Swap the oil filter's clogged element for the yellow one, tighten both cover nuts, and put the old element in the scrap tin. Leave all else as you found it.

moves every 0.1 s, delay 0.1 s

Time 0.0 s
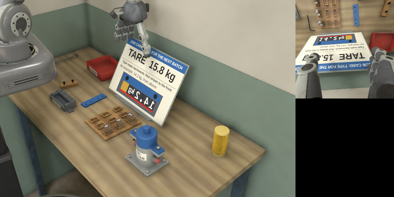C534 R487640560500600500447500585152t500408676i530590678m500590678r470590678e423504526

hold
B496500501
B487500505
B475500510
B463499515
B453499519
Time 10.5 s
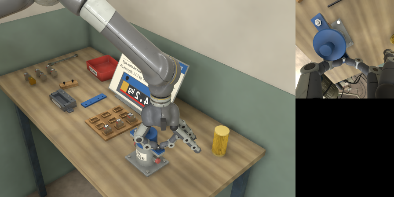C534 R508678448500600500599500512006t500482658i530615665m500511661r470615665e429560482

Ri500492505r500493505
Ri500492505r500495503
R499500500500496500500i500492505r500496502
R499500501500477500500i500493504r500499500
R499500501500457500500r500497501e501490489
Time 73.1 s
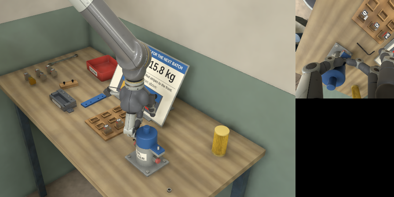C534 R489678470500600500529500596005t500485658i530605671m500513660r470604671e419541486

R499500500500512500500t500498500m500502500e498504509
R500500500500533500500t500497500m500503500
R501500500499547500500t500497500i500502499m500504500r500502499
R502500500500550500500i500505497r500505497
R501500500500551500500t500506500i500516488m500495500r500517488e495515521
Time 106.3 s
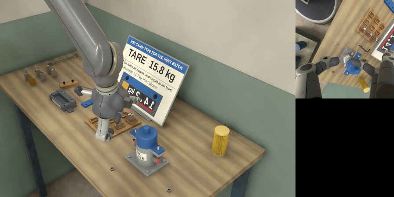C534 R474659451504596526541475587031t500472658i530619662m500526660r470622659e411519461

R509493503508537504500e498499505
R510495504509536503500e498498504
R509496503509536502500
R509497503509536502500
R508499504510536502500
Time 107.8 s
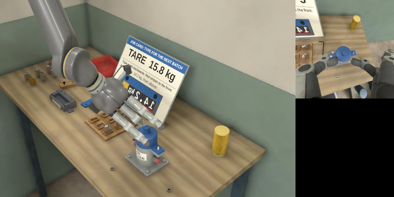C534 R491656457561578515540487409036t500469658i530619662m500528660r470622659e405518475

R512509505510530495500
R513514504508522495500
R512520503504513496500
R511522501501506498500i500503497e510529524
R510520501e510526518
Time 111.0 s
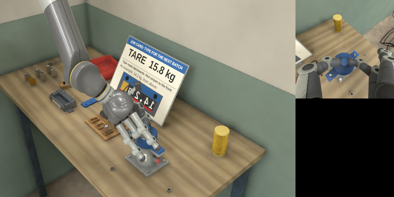C534 R500669459570572498498500400015t500478657i530603673m500516659r470605672e410537496

R499469499
R498463498i500499500m500479488r500497502
R498467494i500497501r500495502
R497476488
R496488480i500496501r500498501
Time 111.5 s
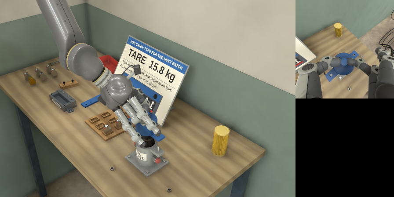C534 R499653458570572498498500400015t500478657i530598675m500516659r470600674e402523490

R495499474r500497501e507495481
R492511468
R491522464
R492531465
R493537468
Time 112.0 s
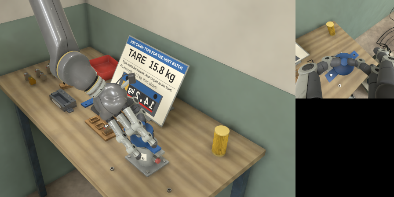C534 R495655442570572498498500400015t500478657i530594676m500516659r470594676e408524482

R493538473
R494536477e527534491
R495531483
R496526489
R498524495
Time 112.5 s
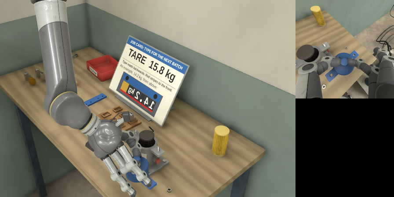C534 R492676428570572499498500400015t500478657i530594676m500516660r470594676e424542478

R499524498
R499522499
R499519499
R499512500
hold
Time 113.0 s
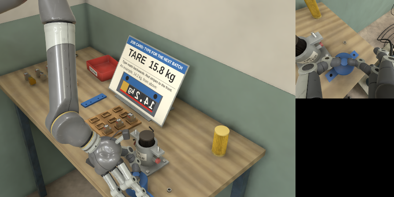C534 R492689426570572498498500400015t500478657i530594676m500516659r470594676e429555478

hold
hold
R500500500t500511495m500481489
Rt500505498m500491496
Rt500499500m500499500
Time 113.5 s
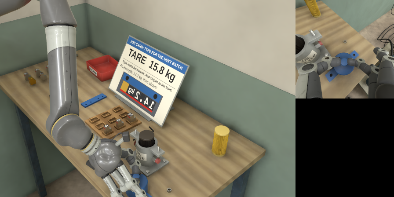C534 R492690426570572498498500400015t500478657i530594676m500516659r470594676e430557479

Rt500498500m500501500
Rt500497500m500502500
Rt500497500m500503500
Rt500491500i500511495m500511500r500511494
Ri500520489r500517491
Rt500496500r500517490
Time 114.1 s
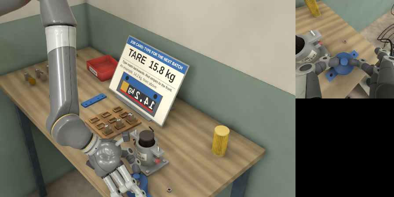C534 R492690426570572498498500400030t500471658i530600673m500524660r470600673e430557478

Ri500515490r500515490
Rt500501500i500511492r500513491
Ri500509493r500510493
Ri500506495r500506495
Ri500504497
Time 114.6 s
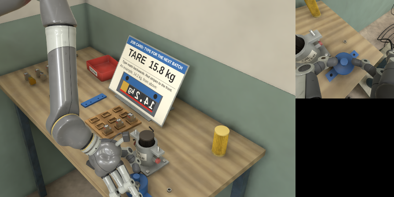C534 R492690426570572498498500400037t500469657i530621659m500529660r470623659e430557478

Rr500502498
Rr500504496
hold
R500499500
R497492500
R492481500e493479497
R490471503499500503500
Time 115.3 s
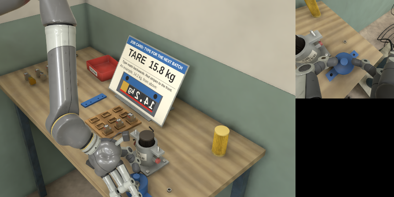C534 R491688426570572498498500400036t500469657i530625657m500529660r470622659e429555479

R491466507498501507500t500498501m500502500
R495472510497501510500t500493503m500510506
R499482510497501511500t500489510m500513511e480469501
R502487508497501511500t500489510e484475496
R502489509498501511500
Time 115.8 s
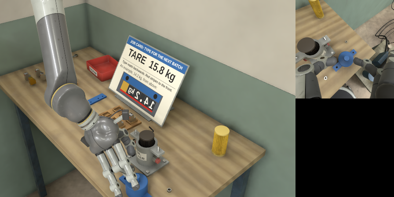C534 R487674430560580495497496400051t500463662i530625657m500538667r470622659e419535479

R501489509498501511500t500496504
R500490509498500512500t500495503
R500493508498500510500t500499500
R500497506499500507500t500502498
R499499506500500505500t500503498
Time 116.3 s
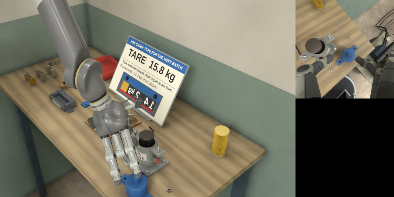C534 R487669435543590490497491400066t500453671i530625657m500542671r470622659e413522464

R504492504e495493444
R506491504e495497453
R504493504500500502500e497500466
R501497506501500503500e499502475
R501497508501500503500
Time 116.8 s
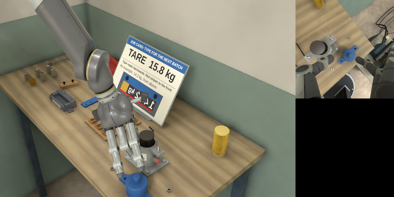C534 R489666437538592489497489401063t500456669i530625657m500542671r470622659e410519439

R501497506501499503500
R501497505501500504500
R501497506500500504500
R501496506500500503500
R501497506500500503500
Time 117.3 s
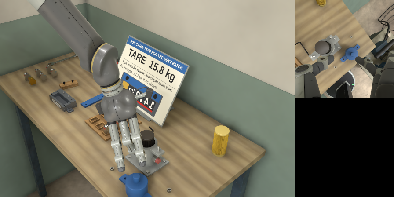C534 R490664440532594490497490401063t500456669i530625657m500542671r470622659e410520431

R501497505500500503500
R502496505501500503500
R502497507500500500500
R502499511500500495500
R502499515500500492500e498492525
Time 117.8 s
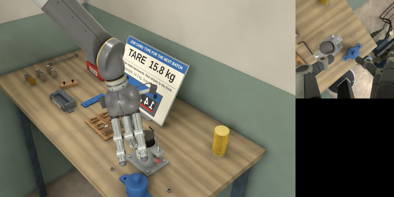C534 R490662443528595490498490401063t500456669i530625657m500542671r470622659e410521429

R501499515499500491500e497492530
R502499513499499490500e497493535
R502500511500500491500e497495531
R500501508501500494500e499498519
R500502505501500495500e500499510
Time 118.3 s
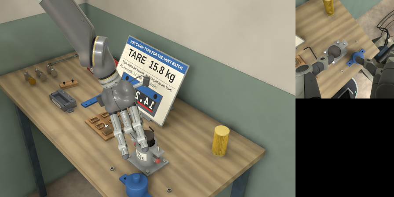C534 R492662451543590490496490401063t500456669i530625657m500542671r470622659e409517445

R500503503501500495500e502502498
R499504504501499495500
R501502505501499494500
R502502504501500494500
R501503504502500495500
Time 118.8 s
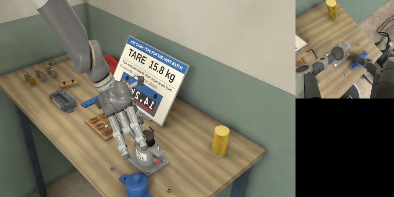C534 R492663453552585492497492400063t500456669i530625657m500542671r470622659e411519441

R502502505502500494500
R501502504501500494500
R501502504501499494500
R503508506502499493500
R506517508504499490500
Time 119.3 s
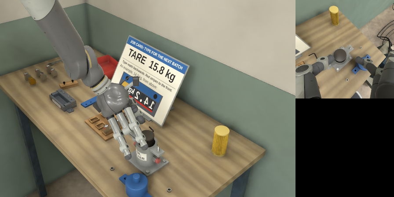C534 R493664456561579494497495400063t500456669i530625657m500542671r470622659e413523433

R509521507504498491500
R509522504503499495500
R508522501
R508520500m500499499r500503497
R505514500t500504494m500495492
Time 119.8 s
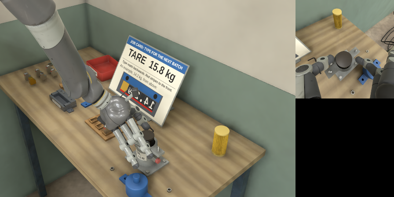C534 R498675459570572498498500400063t500456669i530625657m500542671r470622659e422538423

Rt500505492
R500500499m500495493r500503497
Rt500502496m500495495
Rt500501498m500495497
R500500500t500501498m500496499
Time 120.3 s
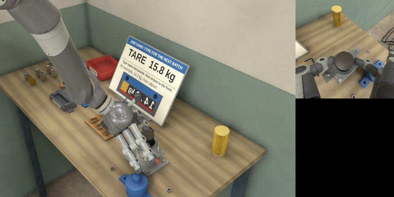C534 R499679459570572499498500400049t500462661i530625657m500535662r470621661e424541423

Rt500500501m500500499
Rt500502502i500498501m500495497r500503498
Rt500506501i500495505m500489495r500499501
Rt500510499i500493506m500486494r500494505
Ri500492506m500488496r500492506
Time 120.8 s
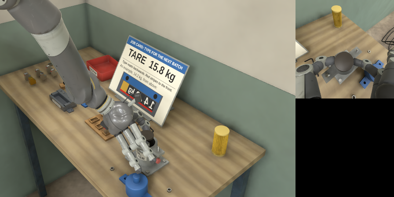C534 R499679459570572499498500400046t500462661i530623659m500532659r470622660e424541423

Rt500510494i500492506m500487496r500491507
Ri500492506r500493505
Ri500492505m500486496r500493505
Rt500509496i500492505r500496503
R500492500i500492505r500497502
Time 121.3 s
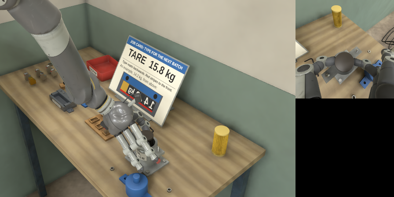C534 R499679459570572499498500400044t500464659i530610668m500531659r470610669e424541423

R500479500i500492505r500499500
R499465500
R499455501
R500451501
R499452502e469461511
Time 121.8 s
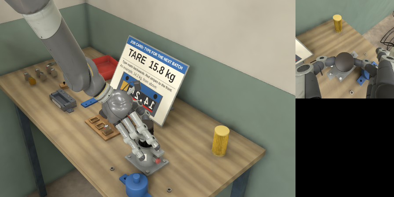C534 R499665459570572498498500400044t500464659i530600675m500531660r470602674e417529426

R497459507501498502500
R494470512503496504500
R490482520505495506500
R486492528506493509500
R485499531506492511500
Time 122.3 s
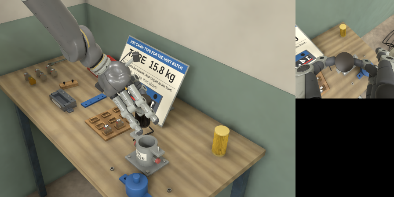C534 R496646464566575505502505400044t500464659i530599675m500531660r470601674e402513432

R486503531505492511500
R486504529504493510500
R487504527503494509500
R488503524501495508500
R489503522500495508500
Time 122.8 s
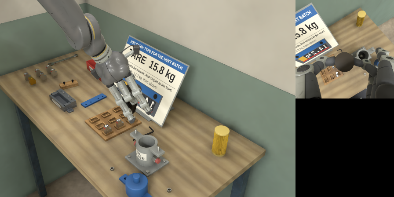C534 R488647482548585520514515402044t500464659i530599675m500531660r470601674e400509445

R490503521500495507500
R489504522500495507500e499502523
R484505531499494509500e499504527
R479507542498493511500e498506536
R477508548497492509500e497507536
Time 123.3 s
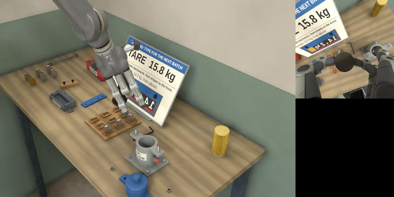C534 R481649496533591525522518404044t500464659i530599675m500531660r470601674e398509463

R477508548497491506500e496507532
R477508545498491503500e495507527
R476508546500491501500e495506523
R476508547501492499500e496505518
R476508547502492497500e497504514
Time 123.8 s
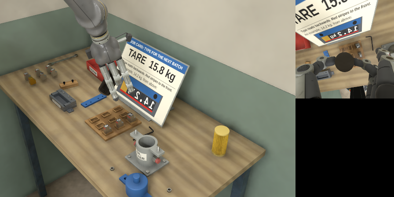C534 R468654522519595525535518408044t500464659i530599675m500531660r470601674e396513480

R475508545504491495500
R475508545505492493500
R475508545505492490500
R474509546506492487500
R475509546506493486500
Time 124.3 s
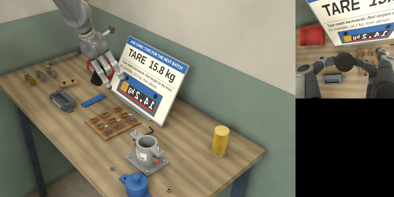C534 R456659546524591533550518415044t500464659i530599675m500531660r470601674e396516486

R476508544505493485500
R475508545504494484500
R476510543503495484500
R481513534502496487500
R487516523502497491500
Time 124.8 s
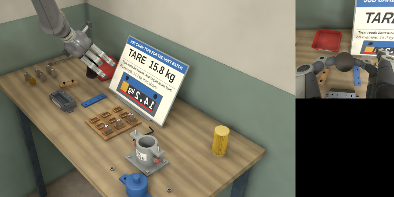C534 R442664574544578545566506425044t500464659i530599675m500531660r470601674e398524497

R493519514501498494500
R496521509501499496500
R498522504
R499522501
R500521499
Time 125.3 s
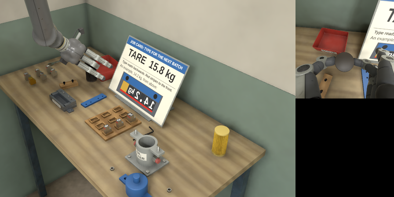C534 R438674582551572548568500427044t500464659i530599675m500531660r470601674e401536507

R500518499
R500510500
hold
hold
Rt500506498m500489496r500505497
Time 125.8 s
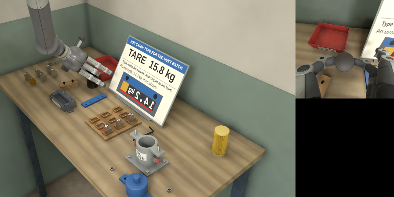C534 R438683582551572548568500427043t500464659i530599675m500531660r470601674e404543509

Rt500502499m500497499r500502499
Rt500499500m500501500r500501500
Rt500498504m500502500r500499500
Rt500497506m500503501
Rt500494509i500502499m500505505r500499500
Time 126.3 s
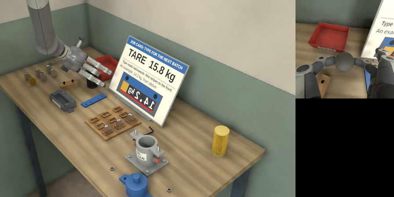C534 R437683582551572548568500427047t500462660i530599675m500533660r470601674e404543509

Rt500492511i500513492m500506510r500511493
Rt500495507i500519488m500507510r500516489
Rt500496503i500518487m500504506r500519487
Rt500499499i500511491r500513490
Rt500499498i500508494r500508493
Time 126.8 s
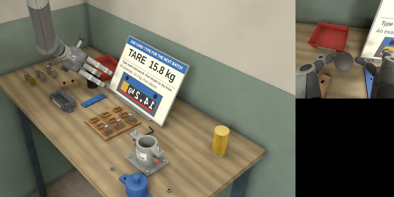C534 R438683582551572548568500427065t500454672i530616664m500542671r470615665e404543509

Rt500502497i500505496r500504496
Rt500504497
Rt500503498i500501499r500502498
hold
Ri500501499
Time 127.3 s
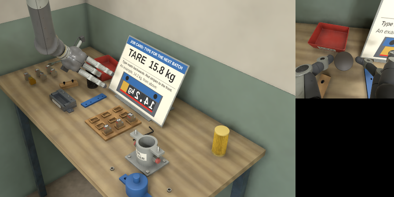C534 R438683582551572548568500427063t500456669i530624658m500542672r470624657e404543509

hold
R499498499
R496487496
R493475492
R493469489
R496470486500501500500
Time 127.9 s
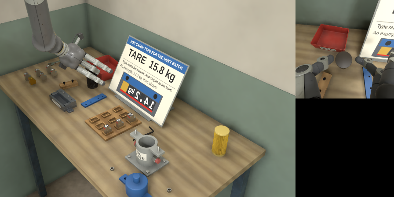C534 R436677580551572548568500427063t500456669i530625657m500542672r470624657e401537507

R505476481
R514483475500502499500
R524492468500503499500
R531497463500504500500
R535499460500504500500
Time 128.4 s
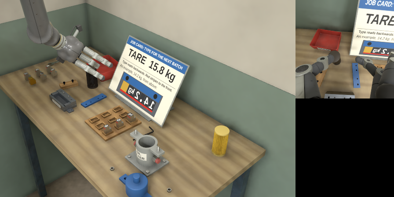C534 R440666568553571546566500425063t500456669i530625657m500542672r470624657e400526497

R536500460501504499500
R536501459501504499500
R536500460500505500500
R536500460500505500500
R537500461501504499500
